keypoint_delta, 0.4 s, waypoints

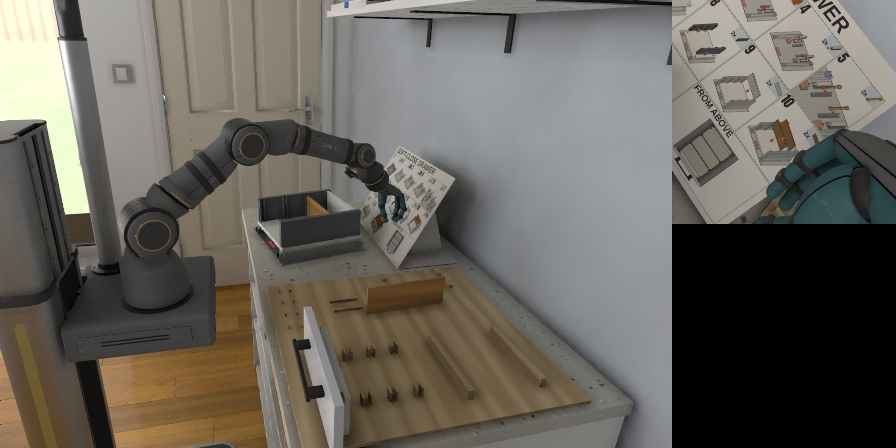R 159 469 1222, 2 100 -1, 91 -1 42, 14, tips 12 26 105, 18 52 105, 4 53 105. Base. Camera 627, 1 37 93, 100 -2 0

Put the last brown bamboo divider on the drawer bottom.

R501500500496501497504500501t500500500i500500500m500500500 B529451498
